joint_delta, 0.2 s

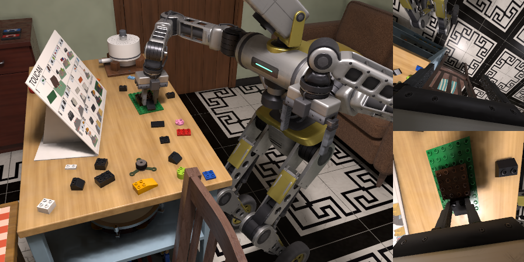R joints 96 75 -96 126 -98 93 -28, 359 -323 853, 8 -15 -99, -98 17 -11, 31. L joints 154 76 -117 127 -56 109 -126, 270 300 1026, 0 0 -100, 0 100 0, 110. Torso joints 301. Base. Camera 877 692 1509, -48 -66 -57, -82 58 2

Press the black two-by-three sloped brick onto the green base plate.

R496510504483524490474488 B500500500
